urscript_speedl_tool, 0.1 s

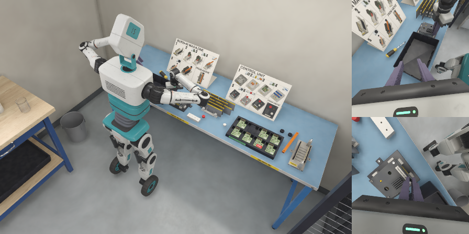R 41 1446 1496, 1 100 0, -98 0 -18, 8. L -223 1254 1695, 58 82 0, 0 0 -100, 48. Base. Camera 1505, 3 74 67, 100 -4 0

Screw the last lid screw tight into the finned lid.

speedl(in_tool([0.000, 0.000, 0.000, 0.00, 0.00, 0.17]), a=5) # right
rq_move(255) # right
speedl(in_tool([0.000, 0.000, 0.000, 0.00, 0.00, 0.00]), a=5) # left
rq_move(160) # left
set_base([0.000, 0.000, 0.00])
